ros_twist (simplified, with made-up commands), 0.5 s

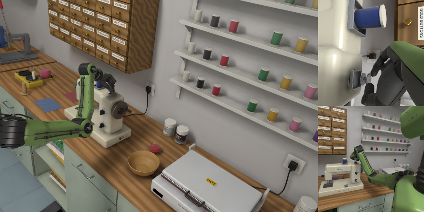R 579 -500 324, -2 -71 -71, 100 -3 0, 9, tips 18 30 107, 18 62 109, 6 45 64, -10 42 57. Camera -728 -587 984, 86 -12 -49, -6 -99 13

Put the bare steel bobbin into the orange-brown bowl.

twist: {linear: {x: 0.000, y: 0.001, z: 0.111}, angular: {x: 0.00, y: 0.00, z: 0.00}}
gripper: {position: 0.000}
thumb: {thumb_x: 0.000, thumb_y: 0.000, thumb_z: 0.000}
index: {index_x: 0.000, index_y: 0.000, index_z: 0.000}
middle: {middle_x: 0.000, middle_y: 0.000, middle_z: 0.000}
ring: {ring_x: 0.000, ring_y: 0.000, ring_z: 0.000}
